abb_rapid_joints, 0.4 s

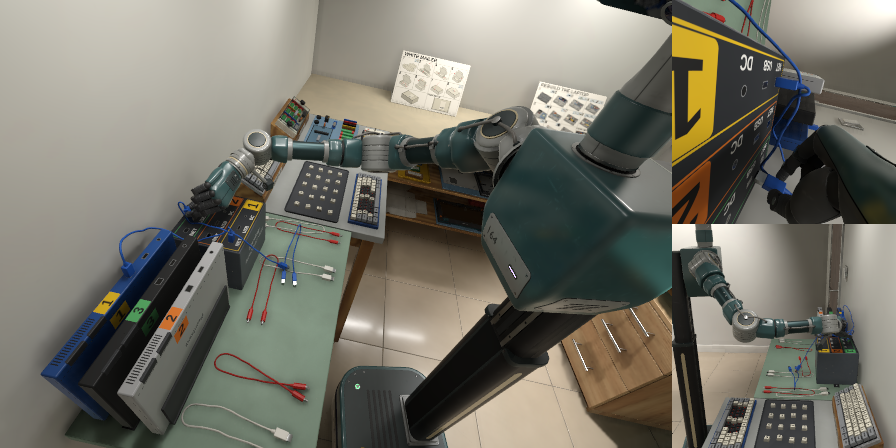R joints 37 45 -32 69 117 -52 -142, 679 -239 186, 85 22 -49, -23 97 6, 3, tips 17 34 124, 16 59 126, 7 45 63, -10 43 56, -22 41 51. Torso joints 793. Base. Camera 440 329 716, -14 -72 -68, -99 4 16
MoveAbsJ [37.0,45.0,-32.4,69.3,116.6,-51.8,-142.3], vmax, fine, tool0;
g_MoveTo 3.2;
Set_thumb [16.7,33.6,123.9];
Set_index [15.7,59.1,125.7];
Set_middle [6.9,44.5,62.9];
Set_ring [-9.9,43.3,55.8];
Set_little [-21.6,41.4,50.9];
Set_torso [792.6];
Set_base [0.0,0.0,0.0];

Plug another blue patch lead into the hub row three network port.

MoveAbsJ [38.5,47.7,-38.7,77.1,106.6,-41.7,-126.3], vmax, fine, tool0;
g_MoveTo 0.0;
Set_thumb [17.4,41.3,121.6];
Set_index [17.0,50.7,123.3];
Set_middle [6.9,44.6,62.9];
Set_ring [-10.1,43.5,55.6];
Set_little [-21.2,41.4,50.9];
Set_base [-0.1,-0.2,0.0];
